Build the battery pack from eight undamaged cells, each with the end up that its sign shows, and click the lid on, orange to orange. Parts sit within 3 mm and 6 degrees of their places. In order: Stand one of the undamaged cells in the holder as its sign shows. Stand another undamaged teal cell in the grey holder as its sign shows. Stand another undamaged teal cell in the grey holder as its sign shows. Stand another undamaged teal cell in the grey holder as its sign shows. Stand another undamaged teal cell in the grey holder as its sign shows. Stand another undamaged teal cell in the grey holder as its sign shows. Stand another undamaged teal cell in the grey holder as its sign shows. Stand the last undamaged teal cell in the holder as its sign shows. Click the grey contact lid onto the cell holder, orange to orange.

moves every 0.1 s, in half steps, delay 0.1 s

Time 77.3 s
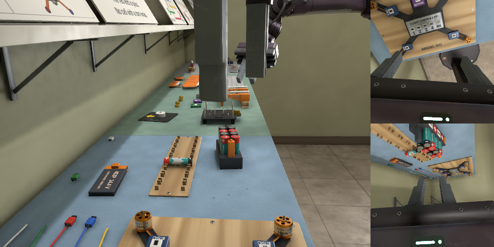C517 R538533466459562433586502449026e642485500 L509513324500600500546500589110e565429275

R571442576522498488500e522440502
R556458558516500489500e514446499
R535474538510500492500e503466502
R517490518e494482499
hold
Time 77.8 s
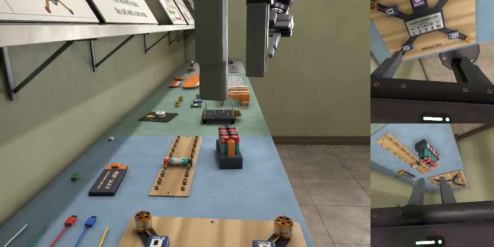C517 R554521484466576445586502449026e649472500 L510513324500600500546500589110e565428275

R501500498
hold
hold
hold
hold
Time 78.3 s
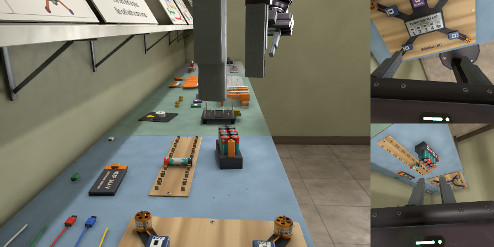C517 R554520484467576445586501450026e649471500 L509513324500600500546500589110e565429275

hold
hold
R502500497 B501498500
B503494500
B507487500
R502500504 B511480500
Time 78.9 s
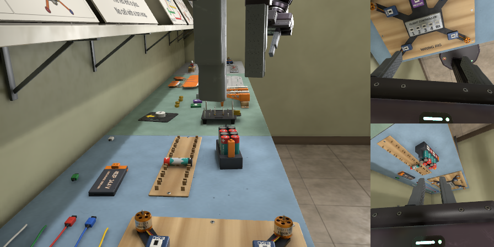C517 R554520485467577445586501450026e649471502 L509513325500600500546500589110e565429276

B515473500
B519467500
B522462500
B524457500
B526452500
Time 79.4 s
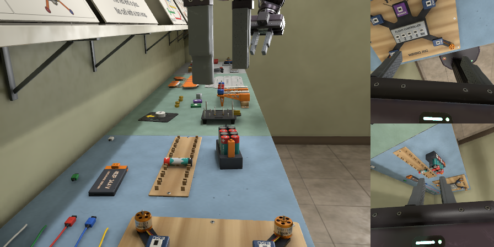C517 R553521506467576445586501450026e648471519 L508513346500600500546500589110e564428294

B528448500
B530445499
B532442499
B534440500
B534439500
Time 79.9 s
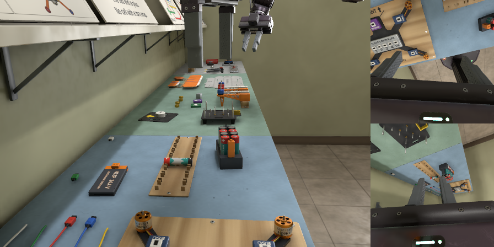C517 R552520540467576445586501450026e647471553 L508513380500600500546500589110e563429327

B534438500
B533439500
B533441500
B532442499
B531445500
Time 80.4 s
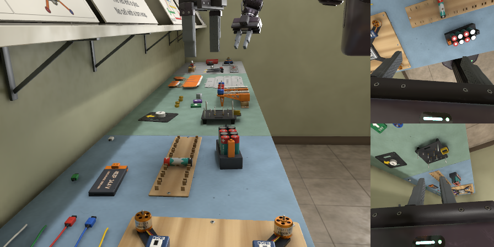C517 R551520579467576445586501450026e646471591 L506512419500600500546500589110e562429366

B529449500
B526453500
B523457500
R501496494502500501500 B521462500
B518468500
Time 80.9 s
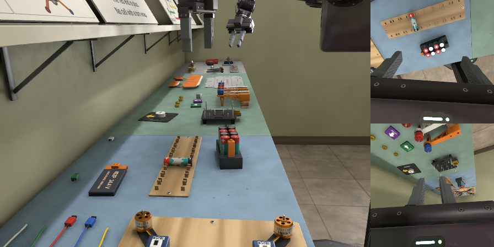C517 R550521610467576445586501450026e645471623 L505512450500600500546500589110e561429397

B514474500
B511480500
B507487500
B503494500
hold
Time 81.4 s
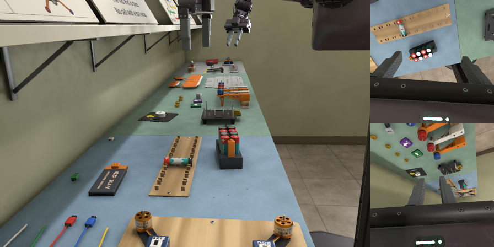C517 R550521623467576445586501450026e645471638 L505512463500600500546500589110e561429412

hold
R502498497
hold
hold
hold
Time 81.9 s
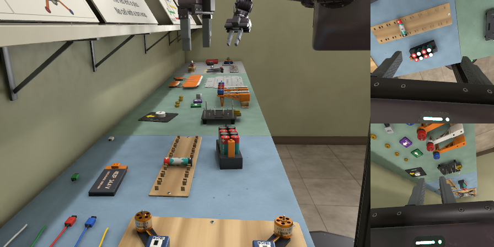C517 R550520622467577445586502450026e645471638 L505513462500600500546500589110e561429413

hold
hold
hold
hold
hold
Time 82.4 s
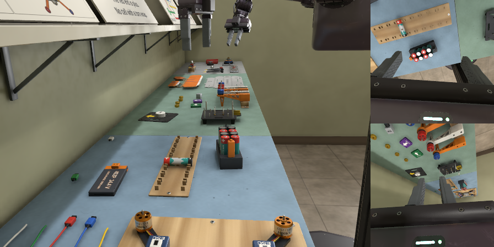C517 R550520622467577445586502450026e645471638 L505513462500600500546500589110e561429413

L502500501500502500500
L501500503502504501500
L500500504503506502500
L498500503502510504500e492508498
L497500505502512504500
L496500510505514503500e491512495
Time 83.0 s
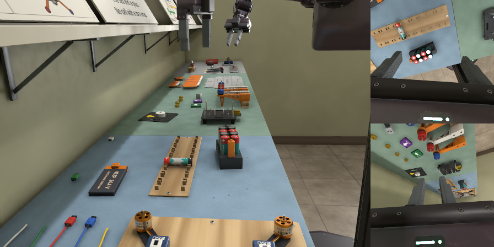C517 R550520622467576445586502450026e645471638 L504513463499600501550499586110e560430412

L495500511504516505500e490516494
L494500513505518508500e491518492
L495502516507520507500e493516493
L492500516506524509500e491518492
L491500518506526509500e489522491
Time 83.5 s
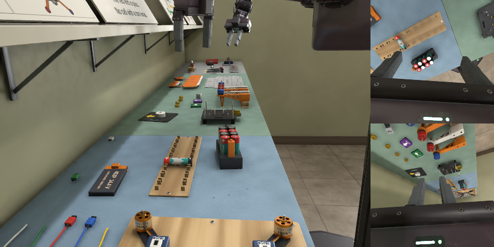C517 R550520622467577445586501450026e645471638 L502513467494600507564498577110e559434409

L490498520507526511500e490524489
L489498522509528512500e491528488
L490496524508530514500e491530488
L487494525507532516500e488532488
L487492525507532519500e487536490
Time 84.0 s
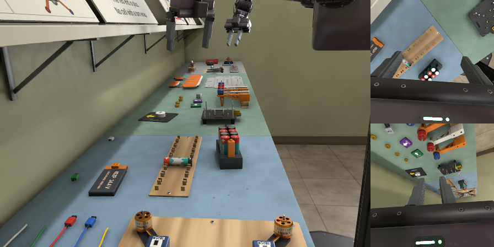C517 R550520622467577445586501450026e645471638 L499513473487598516582502557110e557442406

L486490527509534520500e491538488
L484488526508534521500e491542488
L482484526507534523500e491542488
L482482526507534528500e495540490
L482478526506534529500e496544488
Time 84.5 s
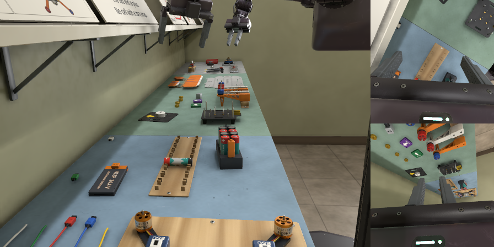C517 R550520622467577445586501450026e645471638 L494510481475593529594516529110e555454402

L480474525506534532500e495554490
L471462532508536537500e497548493
L463446541508538545500e500544496
L502498513498500499500e501494498 B500500500
L504496517499496497500
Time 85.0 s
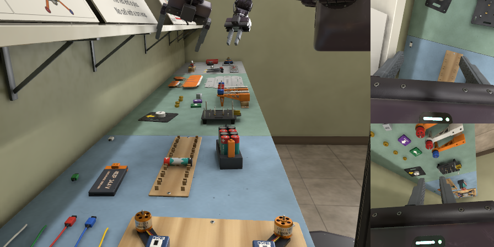C517 R549519619467577445587502450026e644471638 L491510481466586539593535504103e555468398

L495498511496504507497
hold
L494496499
L494494499502504504463
L501502506500506504500
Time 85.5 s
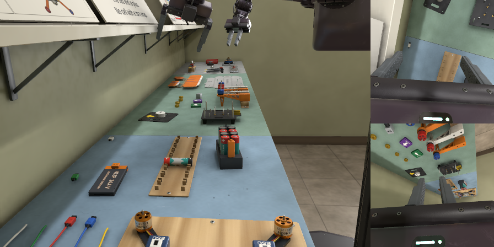C517 R550520622467576445586502450026e644471638 L492510484467587537594533506105e554468399

L517516515497510505500
L522542525492522514500
L524574533488534528500
L504592524484536542500e507588497
L475592499481530554500e532634498
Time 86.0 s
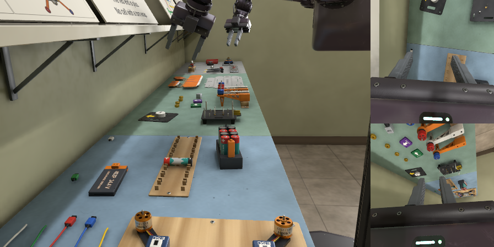C517 R550520622467576445587502450026e645471638 L494520489463585538589544488071e554474398

L457580471477518556500
R502498497 L449562450476504551500
L448544440476494546500
L452536433476488539500
L457528429476484532500e566526496
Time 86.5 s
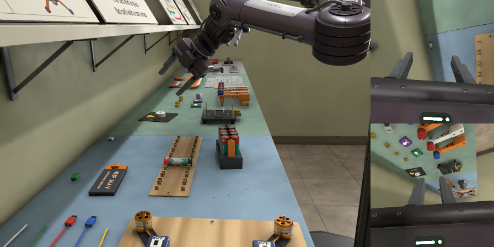C517 R549520622467577445587502450026e645471638 L483539482431567528557574464071e571507398

L456522426477480530500e550518498
L458522411473474525500e520490491
L461522392469464521500
L469520378465458511500e451446484
L482520369465452500500
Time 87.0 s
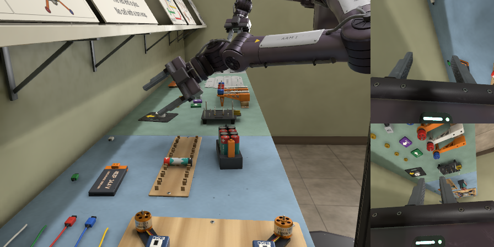C517 R550520622467576445587502450026e644471638 L472547459414552495548576456071e580506396

L499518368468450483500
L517520369470448468500
L536526379477448453500
L554530392486450442500
L570538409494456433500
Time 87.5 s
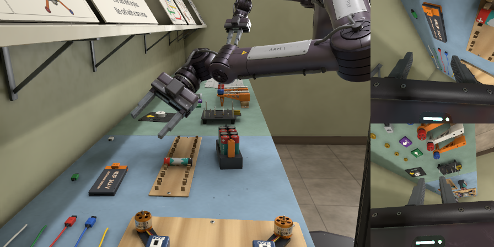C517 R550520622467577445587502450026e645471638 L474554424442559445581548466071e579516401

L579544424501462426500e483574581
L533534457504472444500e449536560
L454516491501486475500
L401504508
L389504512
